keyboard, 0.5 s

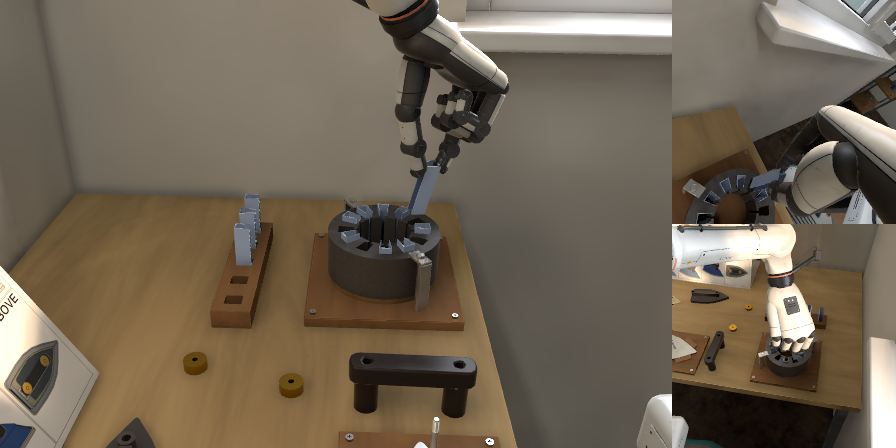R 128 343 798, -7 100 -6, 87 10 48, 6, tips 21 47 177, 22 83 178, 9 65 89, -14 61 79, -31 59 72. Base. Camera 518, 0 48 88, 100 -1 0

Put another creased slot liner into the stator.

> d1 f14 i1 q1 x6
